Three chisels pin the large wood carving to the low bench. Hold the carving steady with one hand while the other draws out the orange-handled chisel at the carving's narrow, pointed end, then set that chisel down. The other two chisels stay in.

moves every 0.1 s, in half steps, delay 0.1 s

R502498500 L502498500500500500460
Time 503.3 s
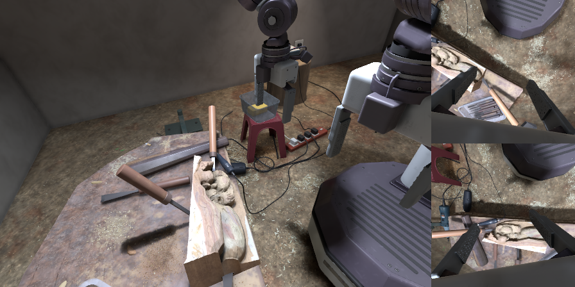C539 R530583383500600500548500412104e539489437 L549565306500600500548500412104e620531294

R498496506502496502500 L498500500500502504460
R490492514504488506500 L494500500500506508460
R482488524504480510500 L488500502498508512460
R476484530506474512500 L484500502498510514460
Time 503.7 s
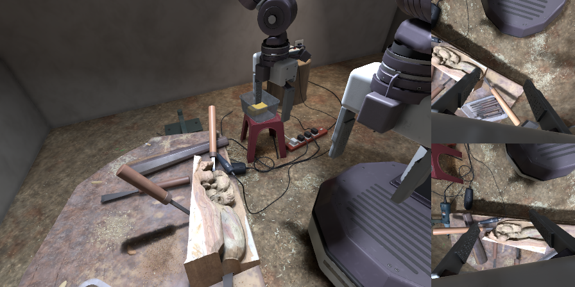C539 R528582385497600502554503416104e539487438 L548566306496600500545502411080e621531293

R472482536508472514500 L480500502498514518460
R469480540508468516500 L478502504498516520460
R467480544508466518500 L476502504496516522460
R467478544508464518500 L474500506496516524460
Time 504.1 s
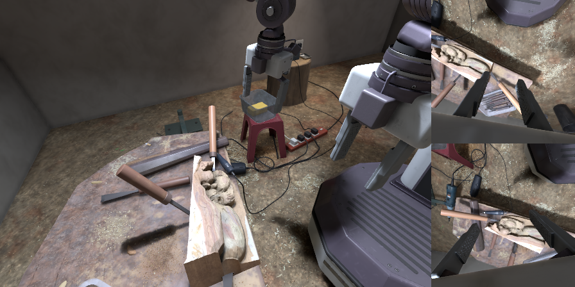C539 R522579393486599505570513429104e541482444 L543566307483599499536505407044e623532291

R467478542510464518500 L472500504496518524460
R467478540510466516500 L474500506496518524465
R467480540508466516500 L474500504496518524500
R467478542508466518500 L474498506498518524500
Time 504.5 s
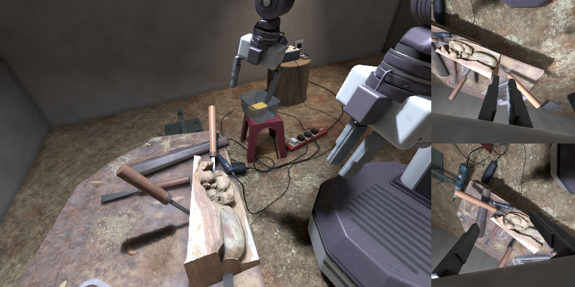C539 R515575401474596506582526449104e543474450 L538566308467595499523507403008e626532287

R467478542508464518500 L474498506498518524500
R467476540508464518500 L474498506498518524500
R467476540508464516500 L474500506496518524500
R467476538508466518500 L474500508496518524500
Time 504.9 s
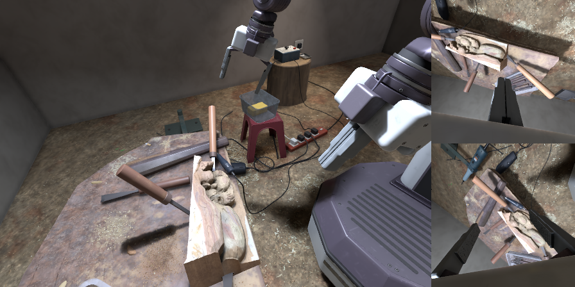C539 R509572409463593505588536469104e546466455 L533566309455589502511508401000e628533284

R467478540510464518500 L474498506496518524500
R469478538508464518500 L474496506498518524500
R467476538508464518500 L476496508498518524500
R467474538508466518500 L476498508498518524500
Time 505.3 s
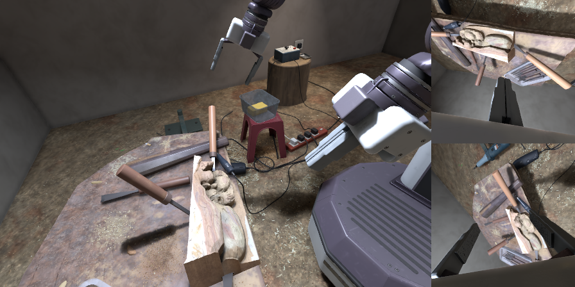C539 R502568417452588500588548493104e548456458 L527566311442581506498506400000e629532277

R466476536508466518500 L476498508498518524500
R468476536508466518500 L478498506498516522500
R472478534508468516500 L482496504498514520500
R474478530508470514500 L486496506498512516500
